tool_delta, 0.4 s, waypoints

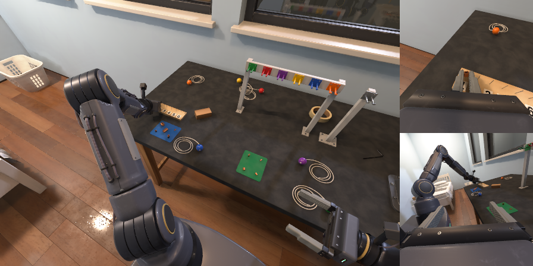R 258 483 146, -80 7 60, 60 14 78, 110. L -230 612 733, 16 57 81, 98 0 -19, 12. Base. Camera 639, 0 76 65, 100 0 0

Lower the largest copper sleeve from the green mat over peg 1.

R500500500500500500500 L499501501500500500515 B500500500
